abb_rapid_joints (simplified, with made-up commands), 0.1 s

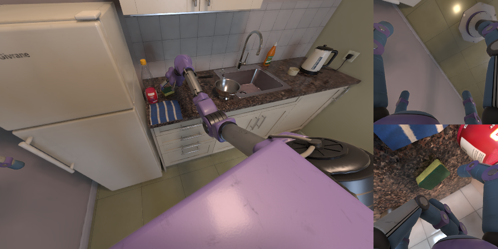R joints 51 12 60 45 -90 11, 882 -354 105, 60 11 -80, 78 13 61, 0, tips 0 35 115, 67 0 179, 0 -7 139, -67 0 179. L joints -1 137 118 -70 81 -93, 444 405 289, 0 0 -100, 0 -100 0, 195, tips 0 110 179, 110 0 179, 0 -110 179, -110 0 179. Camera 88 -39 617, 57 -33 -75, -50 -87 0
T_ROB_R: MoveAbsJ [50.7,12.0,60.5,45.0,-90.2,11.5], v10, fine, tool0;
T_ROB_R: g_MoveTo 0.0;
T_ROB_R: Set_thumb [0.0,35.3,114.9];
T_ROB_R: Set_index [67.4,0.0,179.0];
T_ROB_R: Set_middle [0.0,-6.7,138.6];
T_ROB_R: Set_ring [-67.4,0.0,179.0];
T_ROB_L: MoveAbsJ [-1.4,137.3,117.8,-70.0,81.2,-93.3], v10, fine, tool0;
T_ROB_L: g_MoveTo 195.4;
T_ROB_L: Set_thumb [0.0,109.8,178.8];
T_ROB_L: Set_index [109.9,0.0,178.8];
T_ROB_L: Set_middle [0.0,-109.9,178.8];
T_ROB_L: Set_ring [-109.9,0.0,178.8];

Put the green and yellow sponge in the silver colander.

T_ROB_R: MoveAbsJ [54.9,11.4,49.3,41.8,-80.0,3.8], v500, fine, tool0;
T_ROB_R: Set_thumb [0.0,33.8,121.3];
T_ROB_R: Set_index [67.3,0.0,178.7];
T_ROB_R: Set_middle [0.0,-12.8,130.7];
T_ROB_R: Set_ring [-67.3,0.0,178.7];
T_ROB_L: MoveAbsJ [-1.4,137.1,117.8,-70.1,81.3,-93.3], v10, fine, tool0;
